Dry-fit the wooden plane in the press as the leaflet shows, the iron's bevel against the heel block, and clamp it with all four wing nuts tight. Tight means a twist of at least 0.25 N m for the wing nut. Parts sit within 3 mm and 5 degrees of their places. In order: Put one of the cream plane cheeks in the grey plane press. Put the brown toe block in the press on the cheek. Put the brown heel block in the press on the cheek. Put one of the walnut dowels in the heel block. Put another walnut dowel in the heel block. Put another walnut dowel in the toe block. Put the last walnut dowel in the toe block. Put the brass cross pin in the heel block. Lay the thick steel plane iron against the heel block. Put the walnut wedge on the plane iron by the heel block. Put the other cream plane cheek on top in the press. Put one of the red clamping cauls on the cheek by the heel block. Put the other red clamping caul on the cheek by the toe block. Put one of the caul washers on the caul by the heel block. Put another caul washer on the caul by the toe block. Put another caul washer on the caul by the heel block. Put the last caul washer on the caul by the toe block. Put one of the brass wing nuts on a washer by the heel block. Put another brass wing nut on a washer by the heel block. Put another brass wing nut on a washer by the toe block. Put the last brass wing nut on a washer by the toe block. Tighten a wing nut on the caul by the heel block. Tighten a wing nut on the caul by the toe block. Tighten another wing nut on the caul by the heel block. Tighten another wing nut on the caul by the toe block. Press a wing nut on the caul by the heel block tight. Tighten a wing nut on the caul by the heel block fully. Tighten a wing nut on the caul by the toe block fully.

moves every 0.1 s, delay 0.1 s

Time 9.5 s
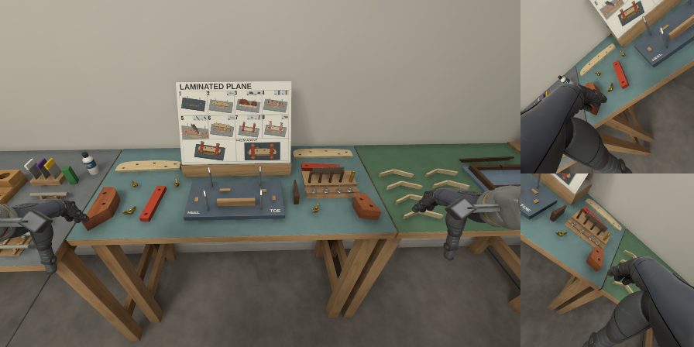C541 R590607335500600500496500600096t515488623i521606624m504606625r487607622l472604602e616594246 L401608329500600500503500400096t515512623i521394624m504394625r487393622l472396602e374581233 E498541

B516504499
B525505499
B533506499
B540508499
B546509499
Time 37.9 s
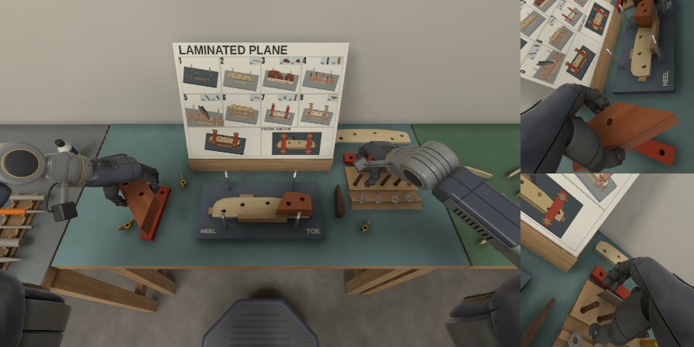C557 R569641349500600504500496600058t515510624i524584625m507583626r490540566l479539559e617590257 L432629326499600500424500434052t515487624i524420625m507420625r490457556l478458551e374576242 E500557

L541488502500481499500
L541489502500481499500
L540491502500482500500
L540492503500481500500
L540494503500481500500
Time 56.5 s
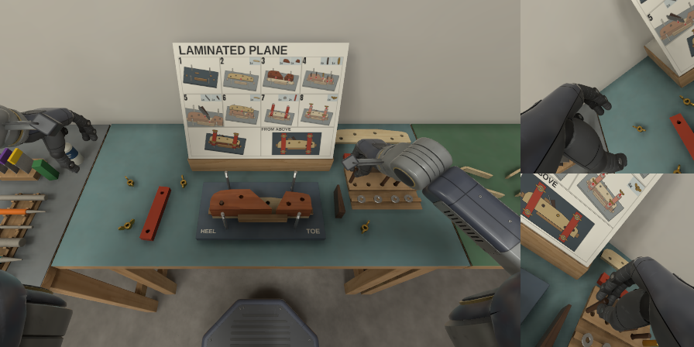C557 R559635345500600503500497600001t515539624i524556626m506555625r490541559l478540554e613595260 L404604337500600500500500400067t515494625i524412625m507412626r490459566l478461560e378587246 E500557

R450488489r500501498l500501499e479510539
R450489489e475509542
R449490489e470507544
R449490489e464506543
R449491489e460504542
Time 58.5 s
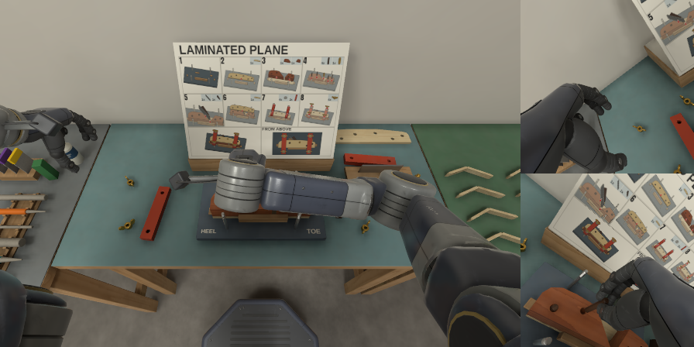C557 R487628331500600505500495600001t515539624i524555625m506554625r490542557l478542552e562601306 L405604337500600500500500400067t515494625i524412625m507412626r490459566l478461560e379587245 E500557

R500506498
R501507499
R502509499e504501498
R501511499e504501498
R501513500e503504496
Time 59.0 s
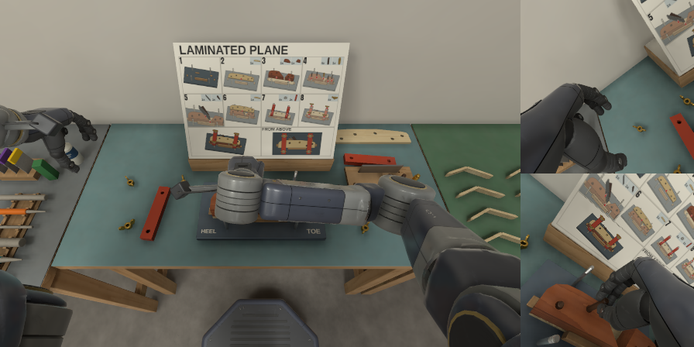C557 R487632331500600507500493600001t515539624i524555625m506554625r490543556l478542552e563603305 L405604337500600500500500400067t515494625i524412625m507412626r490459566l478461560e379587245 E500557

R501514499e504505495
R501514499e504504496
R501511499
R501508499
R501506499
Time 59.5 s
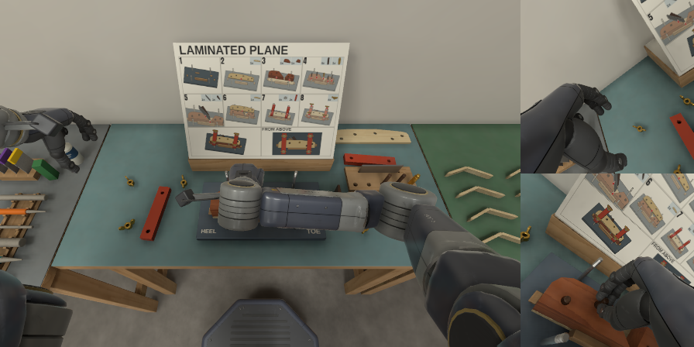C557 R487640331500600507500493600001t515539624i524555625m506554625r490543556l478542552e564605303 L405604337500600500500500400067t515494625i524412625m507412626r490459566l478461560e379587245 E500557

R501504499
hold
R501500499
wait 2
Rt500503499i499497499m500499499
R501498499t500501500i500499500m500499500
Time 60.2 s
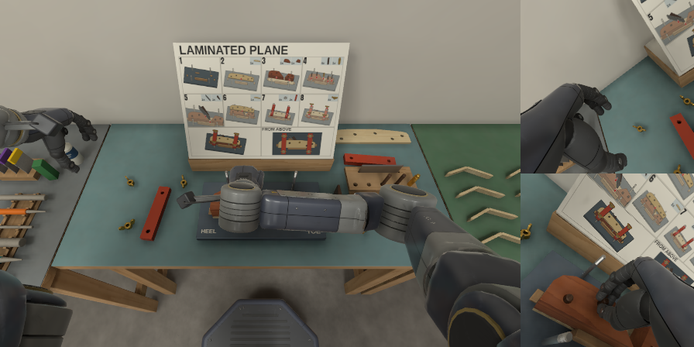C557 R487641331500600507500493600001t515539624i524555625m506554625r490543556l478542552e564606302 L405604337500600500500500400067t515494625i524412625m507412626r490459566l478461560e379587245 E500557

R501497499t500499500i500502500m500502500
R501495499t500497500i500503500m500503500
R501491499t500496500i500504500m500504500
R501487501t500493500i500507500m500508500r500499502l500500502
R501490508497500500500r500498504l500498504
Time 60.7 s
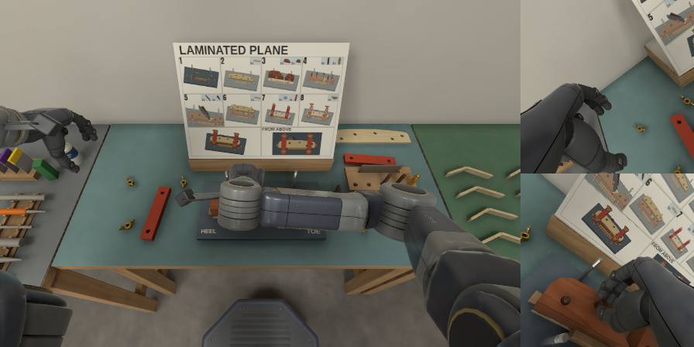C557 R487638331500600507500493600010t514534624i524560626m506559625r490543557l478542552e564605303 L405604337500600500500500400067t515494625i524412625m507412626r490459566l478461560e379587245 E500557

R501497515493500500500r500499503l500499503
R500503512r500499507l501498504
R500506504t501499500r500499505
R501508499500500500500r500499505l501499503e502500500
R502508498
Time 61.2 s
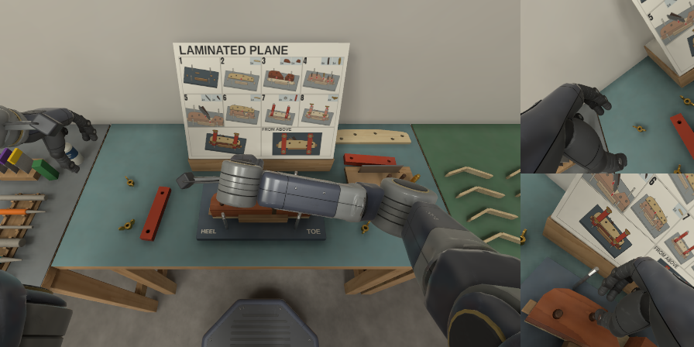C557 R486639335500600500500500600018t515531624i524564625m506564625r490540564l479539557e564604304 L405604337500600500500500400067t515494625i524412625m507412626r490459566l478461560e379587245 E500557

Rl500500502
R501503498
R501503499t500499501
Rt500498501
R502501499
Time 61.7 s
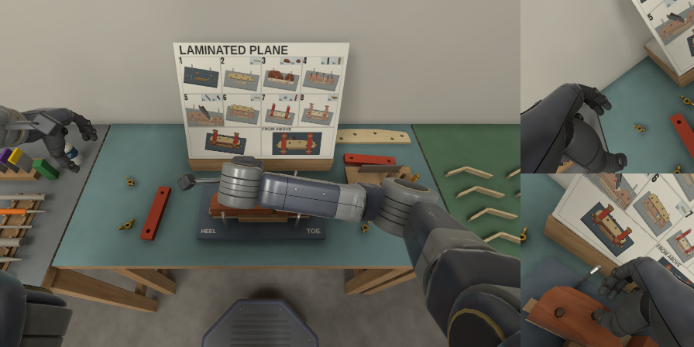C557 R486640336500600500500500600018t515531624i524564625m506564625r490540566l478539560e564604304 L405604337500600500500500400067t515494625i524412625m507412626r490459566l478461560e379587246 E500557

R504493499
R507482500
R517477501
R529479502
R540483504e534496492
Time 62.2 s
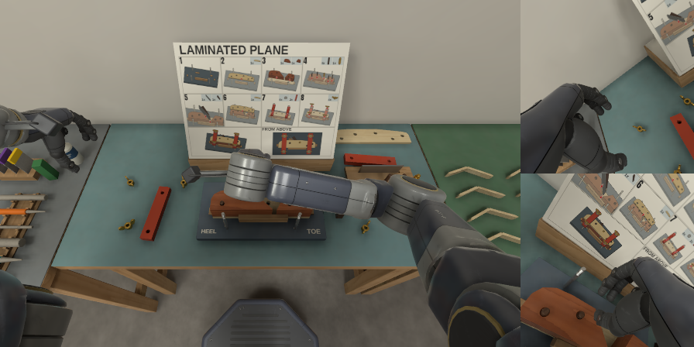C557 R492632336500600500500500600020t515529625i524564625m506564625r490540566l478539560e567602304 L405604337500600500500500400067t515494625i524412625m507412626r490459566l478461560e379587245 E500557

R549488505501500500500t500501500e542496485
R552493505e545498477
R552495506e543499471
R552498506e541498467
R552500505e539497464
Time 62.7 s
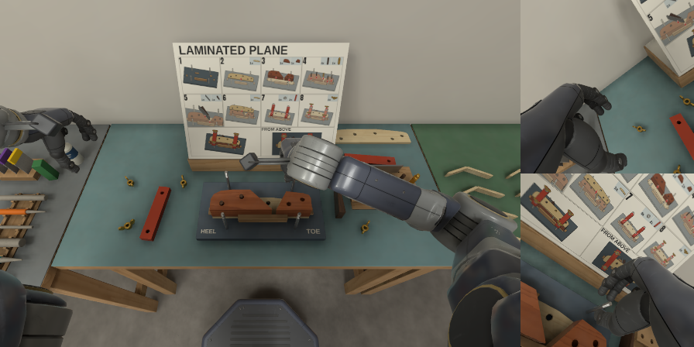C557 R518628340500600501500499600019t515530625i524564625m506564625r490540566l478539560e588601294 L405604337500600500500500400067t515494625i524412625m507412626r490459566l478461560e378587245 E500557

R553501506501500500500e536496461
R553502506e532495458
R553503505e527493459
R552504505e522492460
R552505506e518491462
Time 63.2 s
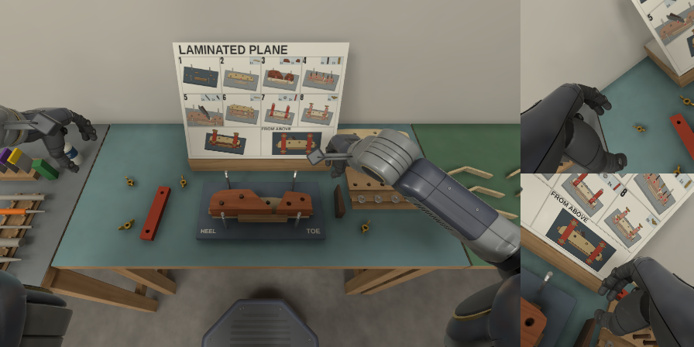C557 R547629343500600502500498600019t515530625i524564625m506564625r490540566l478539560e607599272 L404603337500600500500500400067t515494625i524412625m507412626r490459566l478461560e378587245 E500557

R552505506501500500500e515490465
R552506506e512490468
R551507506e509491473
R550508506e507491478
R546509505501501500500e506492482
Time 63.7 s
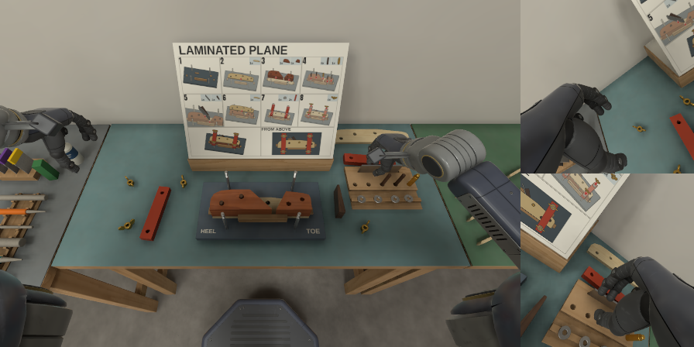C557 R575633347500600503500497600019t515530625i524564625m506564625r490540566l478539560e615594253 L404604337500600500500500400067t515494625i524412625m507412626r490459566l478461560e378587246 E500557

R535508503
R523509502
R512513501
R503517499
R499511499
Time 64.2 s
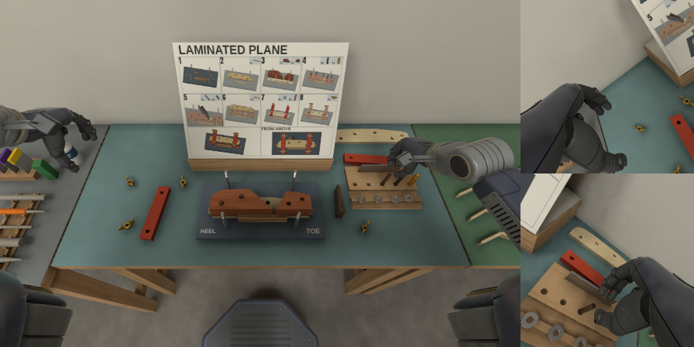C557 R589639349500600503500497600019t515530625i524564625m506564625r490540566l478539560e616592247 L404603337500600500500500400067t515494625i524412625m507412626r490459566l478461560e378587246 E500557

R500504499
R500500499
hold
R500500499
R500505499
R500511499
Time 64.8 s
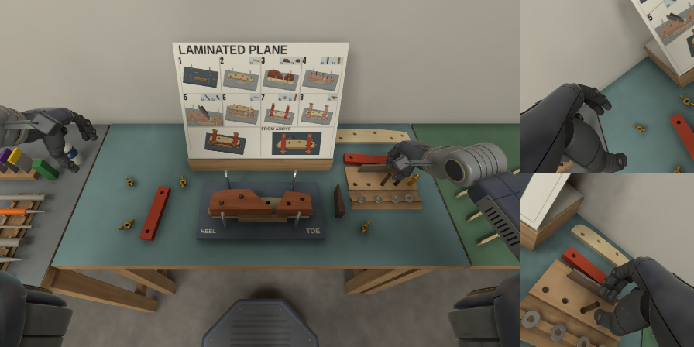C557 R589641349500600503500497600019t515530625i524564625m506564625r490540566l478539560e615593247 L404603337500600500500500400067t515494625i524412625m507412626r490459566l478461560e378587246 E500557

R500513499
R500512499
R500507499500499500500
hold
hold
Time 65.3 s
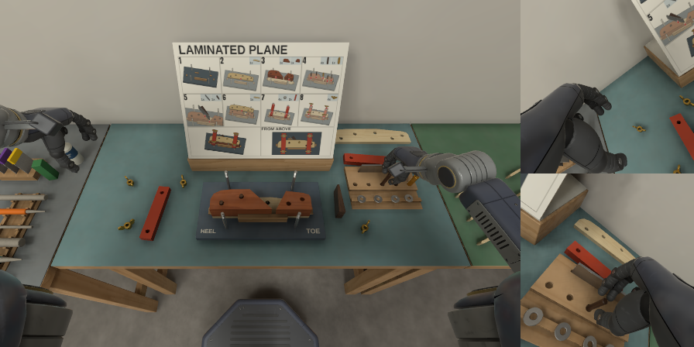C557 R589647349500600503500497600019t515530625i524564625m506564625r490540566l478539560e613596246 L404603337500600500500500400067t515494625i524412625m507412626r490459566l478461560e378587246 E500557

hold
Rt500506500i500495500m500495500
R500500500
Rt500506500i500494500
R500500499t500506500i499494500m500495500
Rt500505500i499494500m500495500
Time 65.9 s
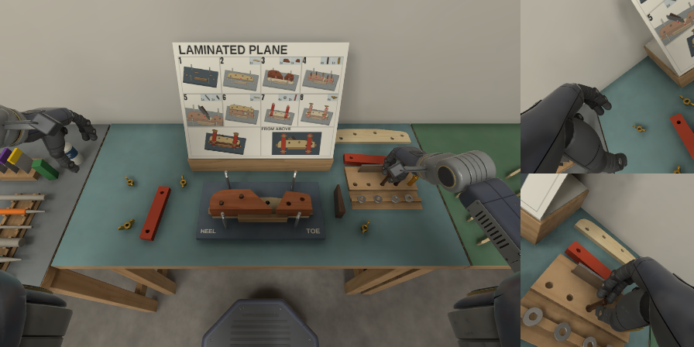C557 R589647349500600503500497600008t515536625i524559626m506559625r490540566l478539560e613596246 L404603337500600500500500400067t515494625i524412625m507412626r490459566l478461560e378587246 E500557

Rt500505500i500494500m500495500
Rt500503499i500498499m500499500
R500500499t500508497i499497498m500499498r500500499l501500499
Rt501511496i499497498m500497498r500500497l501500497
R500499499t501510497
